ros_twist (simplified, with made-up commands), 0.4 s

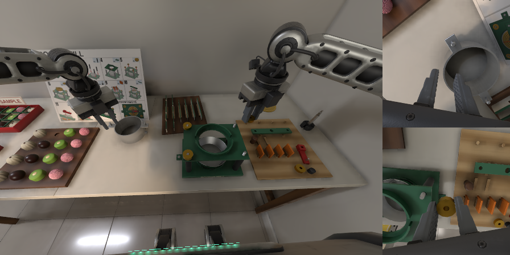R 405 -214 1004, 0 0 -100, 29 -96 0, 27. L 452 273 954, 1 0 -100, 67 -74 0, 25. Base. Camera 118 -5 1295, 66 -4 -75, -6 -100 0

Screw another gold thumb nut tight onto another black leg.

right_twist: {linear: {x: 0.001, y: 0.088, z: 0.001}, angular: {x: 0.01, y: 0.00, z: 1.08}}
right_gripper: {position: 0.000}
left_twist: {linear: {x: 0.000, y: 0.000, z: 0.000}, angular: {x: 0.00, y: 0.00, z: 0.00}}
left_gripper: {position: 0.025}
cmd_vel: {linear: {x: 0.000, y: 0.000}, angular: {z: 0.000}}
